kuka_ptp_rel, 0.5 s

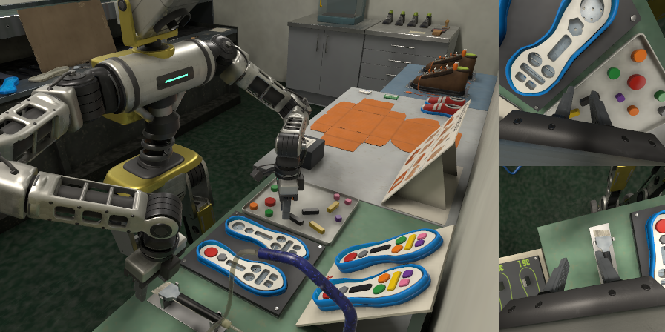R joints 91 66 -112 112 -86 83 -140, 326 -306 926, -29 -3 -96, -8 100 0, 50. L joints 42 35 -65 111 53 -97 104, 364 127 865, 0 0 -100, -63 78 0, 29. Torso joints 478. Base. Camera 806 -603 1512, -53 68 -51, 79 61 -1

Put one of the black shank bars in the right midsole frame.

R: PTP_REL {A1 0.00, A2 0.00, A3 0.00, A4 -0.04, A5 0.02, A6 0.01, A7 -0.05}
L: PTP_REL {A1 -1.87, A2 13.25, A3 4.22, A4 -2.83, A5 5.12, A6 8.01, A7 -11.29}
